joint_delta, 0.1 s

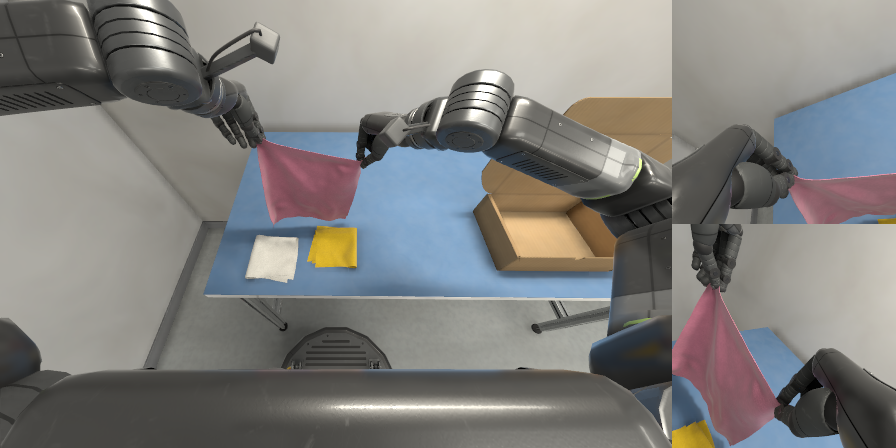R joints 80 46 -67 124 60 -66 53, 447 -55 1057, 10 26 -96, 86 47 22, 0, tips 12 43 124, 17 51 125, 6 45 63, -10 43 56, -22 42 51. L joints 123 48 -101 124 72 -79 95, 453 151 1107, 11 -15 -98, -97 -24 -7, 0, tips 17 -51 122, 23 -56 127, 5 -41 122, -13 -47 122, -28 -49 110. Torso joints 296. Base. Head 0 54. Camera 83 0 1374, 55 0 -83, 0 -100 0

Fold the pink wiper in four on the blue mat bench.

R527472498507491431563500t509540476i509460472m500500500r500500500l501499500 L494532500520492525456500t504466477i495531485m501505497l500500500 B500500500 E500499
